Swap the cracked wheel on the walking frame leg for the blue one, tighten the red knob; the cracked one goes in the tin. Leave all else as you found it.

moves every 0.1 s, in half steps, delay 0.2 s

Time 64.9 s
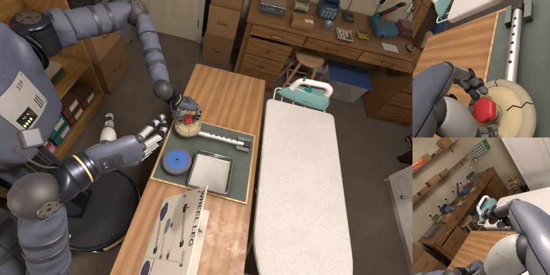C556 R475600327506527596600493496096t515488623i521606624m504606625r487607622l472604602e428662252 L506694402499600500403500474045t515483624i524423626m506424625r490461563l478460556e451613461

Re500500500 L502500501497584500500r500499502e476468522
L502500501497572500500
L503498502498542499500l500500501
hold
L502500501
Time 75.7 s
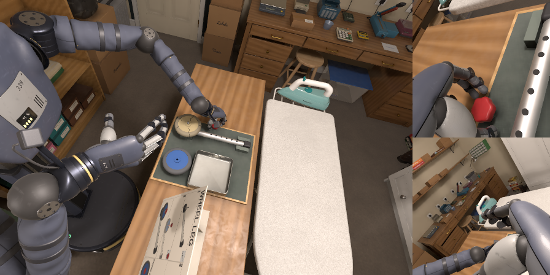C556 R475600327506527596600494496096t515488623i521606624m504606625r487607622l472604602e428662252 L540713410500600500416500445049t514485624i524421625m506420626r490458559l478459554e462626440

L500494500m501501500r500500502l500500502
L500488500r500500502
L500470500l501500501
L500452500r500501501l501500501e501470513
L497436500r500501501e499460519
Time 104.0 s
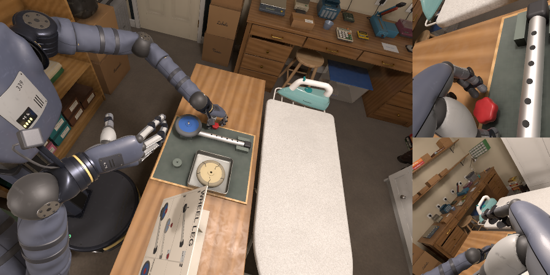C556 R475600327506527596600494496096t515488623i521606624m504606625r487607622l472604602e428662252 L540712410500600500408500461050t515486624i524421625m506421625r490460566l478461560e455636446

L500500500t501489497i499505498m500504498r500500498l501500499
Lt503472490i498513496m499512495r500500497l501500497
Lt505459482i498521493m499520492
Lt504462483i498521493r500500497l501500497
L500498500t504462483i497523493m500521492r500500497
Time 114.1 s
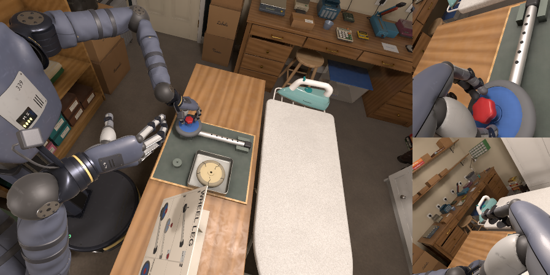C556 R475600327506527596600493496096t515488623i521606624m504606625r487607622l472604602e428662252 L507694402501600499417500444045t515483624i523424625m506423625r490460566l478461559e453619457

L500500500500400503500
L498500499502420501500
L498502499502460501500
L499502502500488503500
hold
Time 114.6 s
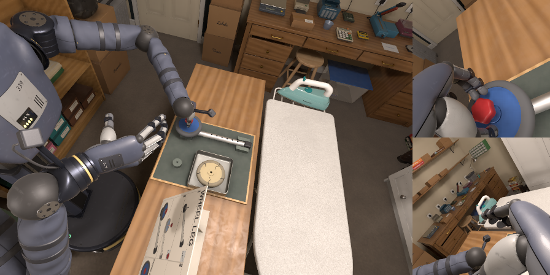C556 R475600327506527596600494496096t515488623i521606624m504606625r487607622l472604602e428662252 L508694402501600500494500400045t515483624i523424625m506423625r490460566l478461559e462627441

L498498499
L500498497500502500500t500493500i500507500m500507500
L501498498500504500500t500489500i500512500m500512500
L500498500500506500500t500489500
L500498500500506500500t500494499i500501499m500501499l501499499
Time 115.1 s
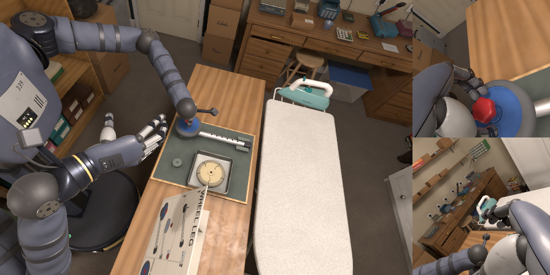C556 R475600327506527596600493496096t515488623i521606624m504606625r487607622l472604602e428662252 L507694402500600500498500400042t515482624i523425625m506425625r490460566l478461559e462627439

L500500500500526500500t502478493i499506497m499507495r500500497l501499498
L498500499500566500500t503464485i498514494m499516492l501500497e485474541
L498500499498596499500t503463484i498518494m499519492r500500497l501500497
L497498500498606499500t503462483i497522493m500523491r500500497
L498498503500608500500l500500498e456468574
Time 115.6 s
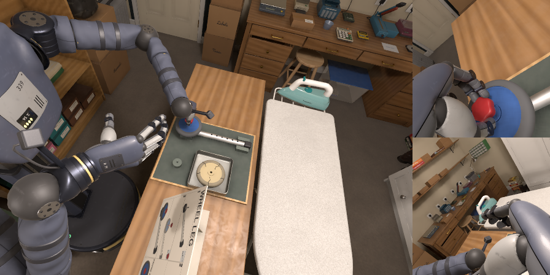C556 R476600327506527596600494496096t515488623i521606624m504606625r487607622l472604602e428662252 L507694402500600500472500404029t516473623i524431624m506429625r490460564l479461557e461624444

L499500502500608500500r500500497l500500498
L499500502500608500500i498520494m499521492l500500498
L498500503498608499500t502464485i498518495m499519493r500499497l500499498e441472564
L498500503498600499500t501467486i498517495m500518493l500499498
L499502504499586502500t501469488i498515495m501517493r500499498e472466529
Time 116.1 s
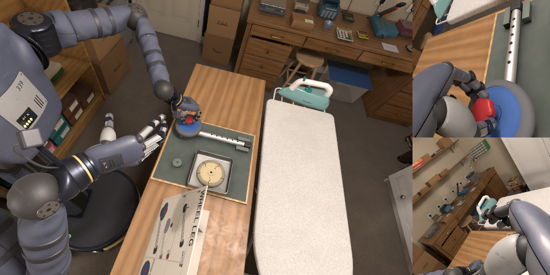C556 R475600327506527596600493496096t515488623i521606624m504606625r487607622l472604602e428662252 L507694402499600501403500475028t516474624i523432625m506430625r490460560l479461554e448617463

L499502504499576502500t500472490i499515496m500516494r500499498l500499499
Re502500501 L500500503497564500500t500473490i499514496m500515494l500499499e498464503
L500500503497550500500t500474491i499513496r500499499l500499499
L500500503500542500500t500475492i498512497m500514495r500499499
L502500504500538500500
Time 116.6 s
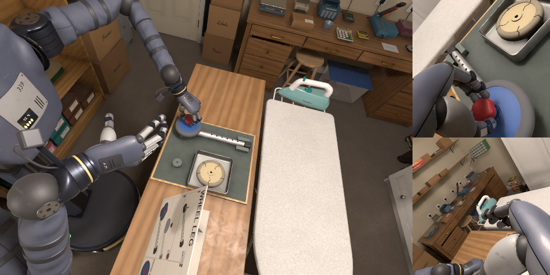C556 R475600327506527596600494496096t515488623i521606624m504606625r487607622l472604602e428662252 L506694402500600501412499548028t516474624i524432625m506430625r490458557l478459552e441608470

L502500504500538500500e499508502
L502500504500540500500t500473490i498513496e493536510
L502502504500548500500t500471489m500515494
L502500504500558500500t500470489i498514496m500516494
L503500502500564500500t501468487i498515495m500517493
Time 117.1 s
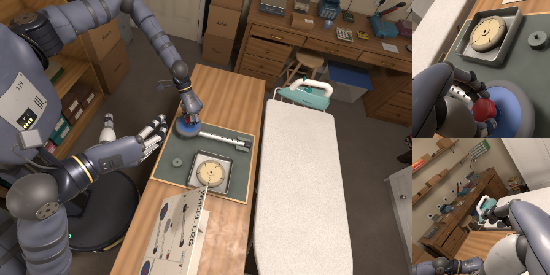C556 R475600327506527596600493496096t515488623i521606624m504606625r487607622l472604602e428662252 L506694402500600500441500581028t516475624i524432625m506430625r490457556l478458551e442607469

L503500502500576500500t501467487
L503500502500592500500t501468487
L503500502500604500500e558524434
L504500501500610500500
L504500501502610501500t500469488e563512407
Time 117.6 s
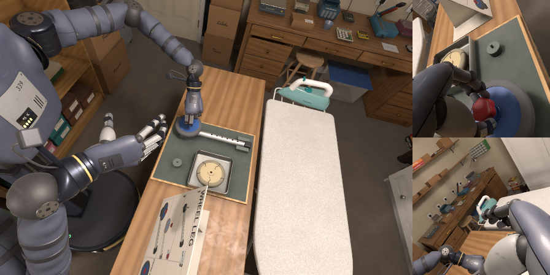C556 R475600327506527596600493496096t515488623i521606624m504606625r487607622l472604602e428662252 L506694403500600500506500600028t516474624i524433625m507430625r490457556l478458551e447618463

L503500500502608501500
L503500500503608500500t500470489m499517494e548500407
L501500498503610500500
L501500498504610501500t501471489i498514496e531492424
L501500498503608502500
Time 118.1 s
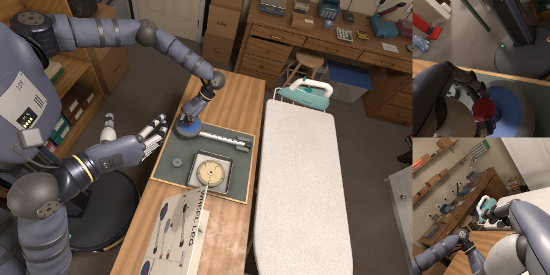C556 R475600327506527596600493496096t515488623i521606624m504606625r487607622l472604602e428662252 L507694403501600499583500555028t515474624i524432625m507430625r490457556l478458551e463621440

L501500498502584501500
L498500499503540500500
L499500502503510500500t501472490i498513496m499516494
L499500502502502501500
hold
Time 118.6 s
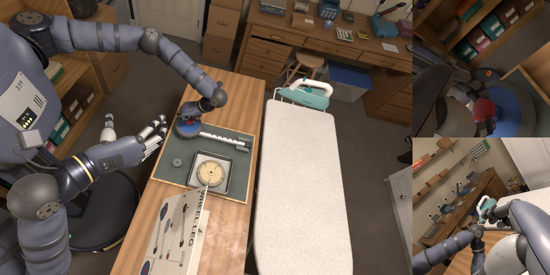C556 R475600327506527596600494496096t515488623i521606624m504606625r487607622l472604602e427662252 L508694403500600499595500470028t515474624i524433625m507430625r490457556l478458551e468619428

hold
L498500499500496500500t500485496i499507498m500508497
L498500499500486500500t501500500i500501500m500501500
L499500502500454500500t500501500i500498500m500499500e497504510
L499500502500418500500t501502500i500497500m500497500
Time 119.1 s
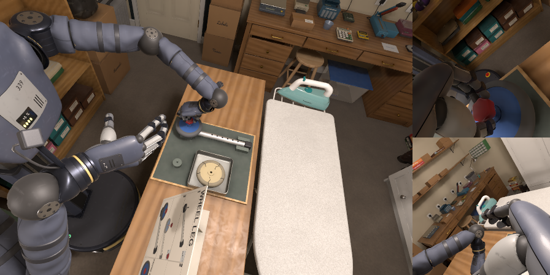C556 R475600327506527596600494496096t515488623i521606624m504606625r487607622l472604602e427662252 L508694403500600500595500469029t515475624i524433625m506430625r490457556l478458551e468619428

L499500502500402500500t500502500i500496500m500496500
L498500503500400500500t500507500i500493500m500494500r500501502l500501501e474504566
L498500503500400500500t500506500m500497500r500503503l501503503
L497498500498400499500t500504500i499497500r500502506l501502505
L497498500498400499500r500501504e450492589
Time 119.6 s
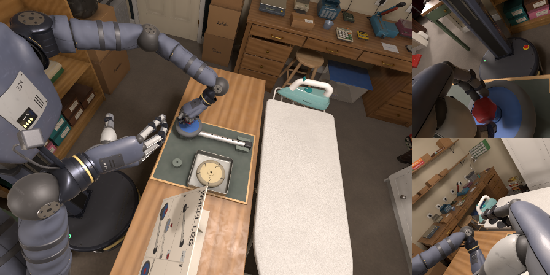C556 R476600327506527596600494496096t515488623i521606624m504606625r487607622l472604602e428662252 L507694403500600500592500540039t515480624i524427625m506425626r490458556l478459551e464621438

L497498500500400500500r500500503l500500502
L498500499500400500500t500499500r500500502l500500502
L498500499500402497500r500500502e442480569
L497498500500410497500r500500502
L498496499500420497500r500500502l500500502
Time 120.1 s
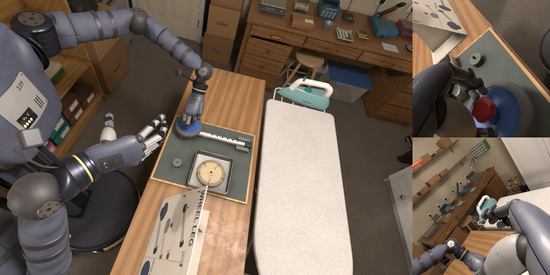C556 R475600327506527596600494496096t515488623i521606624m504606625r487607622l472604602e428662252 L507694403499600501519499598045t515483624i523424625m506423626r490460562l478461556e450619460

L498500496498432499500r500500502e478466524
L500500497498448499500
L500500500500458500500l501500501e499464504
L498500499500462500500
L500498497500464500500e509460491
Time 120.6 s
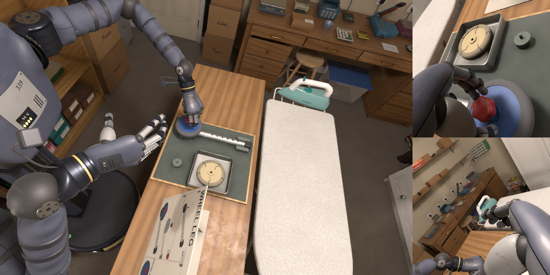C556 R475600327506527596600493496096t515488623i521606624m504606625r487607622l472604602e428662252 L507694403500600500451500587044t515483624i523424625m506423626r490460565l478461559e442611469

L498500499500464500500
L498500499500460500500
L498500499500458500500
L502500501500456500500
L502500501500454500500
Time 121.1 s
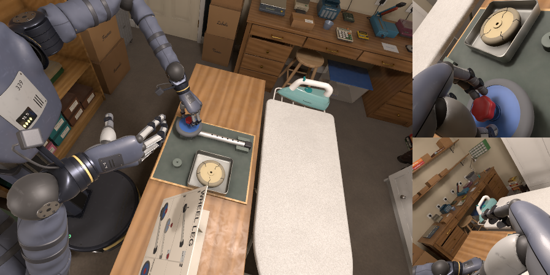C556 R475600327506527596600493496096t515488623i521606624m504606625r487607622l472604602e427662252 L506694402500600500423500564044t515483624i523424625m506423626r490460566l479461559e443603468

L501500498500446500500e506520495
L502500497501426498500
L502498497501408498500
L502498497500400500500e547524453
L503500500502398501500
